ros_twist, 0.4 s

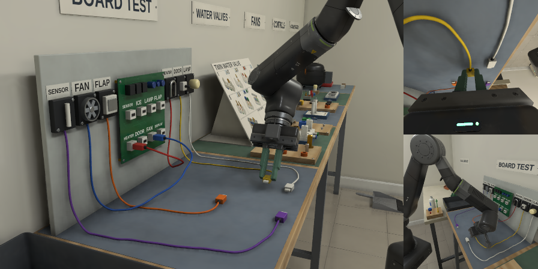R 293 -381 913, 37 44 -82, -76 65 0, 17. Camera 713 402 1230, -30 -92 -24, -95 30 1

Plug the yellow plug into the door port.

twist: {linear: {x: 0.101, y: -0.005, z: 0.128}, angular: {x: 0.00, y: 0.01, z: -0.88}}
gripper: {position: 0.000}
